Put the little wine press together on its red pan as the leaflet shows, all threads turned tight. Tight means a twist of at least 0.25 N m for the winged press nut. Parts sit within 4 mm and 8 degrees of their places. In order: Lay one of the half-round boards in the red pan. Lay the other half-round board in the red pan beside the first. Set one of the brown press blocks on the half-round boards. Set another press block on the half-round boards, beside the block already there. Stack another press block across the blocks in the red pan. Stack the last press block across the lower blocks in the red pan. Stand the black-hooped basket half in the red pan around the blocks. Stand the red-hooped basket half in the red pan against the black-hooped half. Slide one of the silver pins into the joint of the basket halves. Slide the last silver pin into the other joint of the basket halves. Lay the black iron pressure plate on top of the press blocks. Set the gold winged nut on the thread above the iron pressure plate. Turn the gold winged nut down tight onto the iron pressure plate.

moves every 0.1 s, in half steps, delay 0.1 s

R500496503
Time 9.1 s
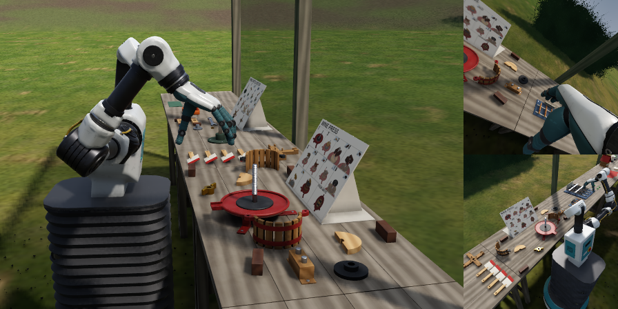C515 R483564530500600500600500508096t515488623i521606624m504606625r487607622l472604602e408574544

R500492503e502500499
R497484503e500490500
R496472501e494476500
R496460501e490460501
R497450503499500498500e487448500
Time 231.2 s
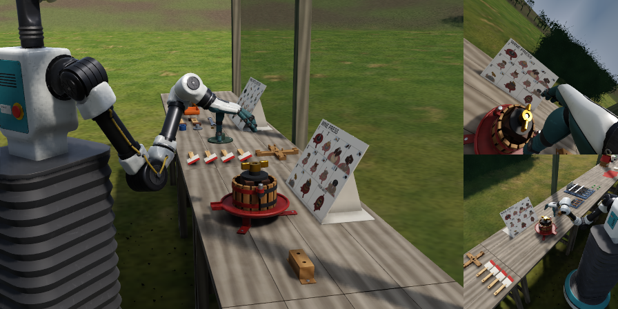C515 R502590651526597505595474517096t515488623i521606624m504606625r488607622l473601604e435610603

hold
hold
hold
hold
hold
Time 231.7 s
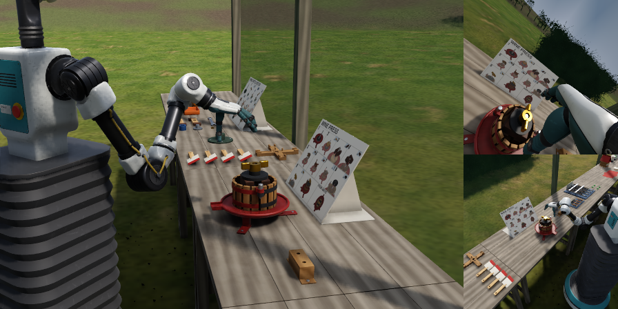C515 R502590651526597505595474517096t515488623i521606624m504606625r488607622l473601604e435610603

done
